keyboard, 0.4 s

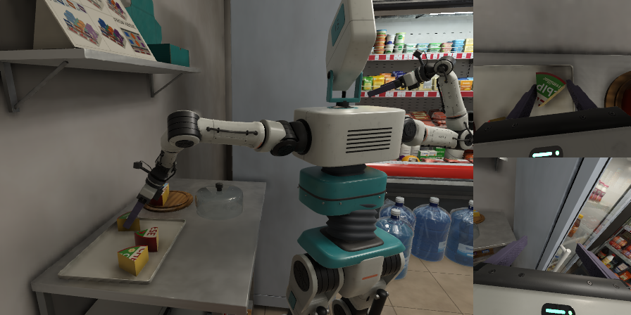R 633 32 1307, -58 36 73, 72 -19 67, 128. L -400 490 972, -56 83 -3, -5 0 100, 76. Base. Camera 525, 0 25 97, 100 1 0

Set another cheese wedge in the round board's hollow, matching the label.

L> r1 x8
